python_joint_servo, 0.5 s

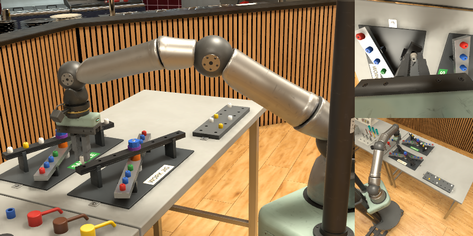R joints -52 49 -9 55 7 77 96, 492 494 906, 0 0 -100, 79 61 -1, 15. Torso joints 409. Base. Camera -646 965 1422, 78 -54 -33, -58 -81 -4
arm.servo_j([-0.904, 0.862, -0.164, 0.957, 0.128, 1.337, 1.678])
arm.gripper.move(0.015)
torso.move(0.409)
base.move(0.000, 0.000, 0.000)

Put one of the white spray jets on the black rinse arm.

arm.servo_j([-0.903, 0.860, -0.163, 0.970, 0.128, 1.324, 1.674])
arm.gripper.move(0.000)
